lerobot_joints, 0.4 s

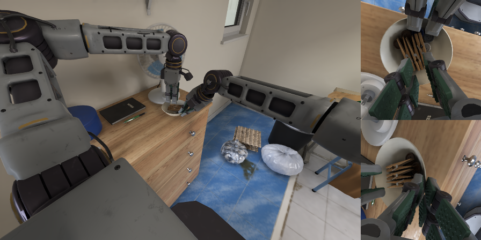R joints 101 -16 -98 63 -65 50 -109, 483 395 81, -2 60 -80, 3 -80 -60, 6. L joints -7 116 10 110 112 -87 -36, 471 467 126, -3 8 -100, -85 -52 -2, 19. Torso joints 310. Camera 90 62 455, 56 52 -64, 68 -74 0
{"right_j1.pos": 101.2, "right_j2.pos": -16.0, "right_j3.pos": -97.8, "right_j4.pos": 62.8, "right_j5.pos": -64.5, "right_j6.pos": 49.8, "right_j7.pos": -108.8, "right_grip.pos": 6, "left_j1.pos": -7.0, "left_j2.pos": 116.4, "left_j3.pos": 10.4, "left_j4.pos": 109.6, "left_j5.pos": 111.7, "left_j6.pos": -86.7, "left_j7.pos": -35.7, "left_grip.pos": 17, "t1.pos": 310.1}

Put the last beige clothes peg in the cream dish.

{"right_j1.pos": 101.2, "right_j2.pos": -15.9, "right_j3.pos": -97.8, "right_j4.pos": 62.9, "right_j5.pos": -64.5, "right_j6.pos": 49.7, "right_j7.pos": -108.8, "right_grip.pos": 0, "left_j1.pos": 8.0, "left_j2.pos": 109.8, "left_j3.pos": 2.6, "left_j4.pos": 112.6, "left_j5.pos": 109.0, "left_j6.pos": -95.5, "left_j7.pos": -35.9, "left_grip.pos": 17, "t1.pos": 309.8}
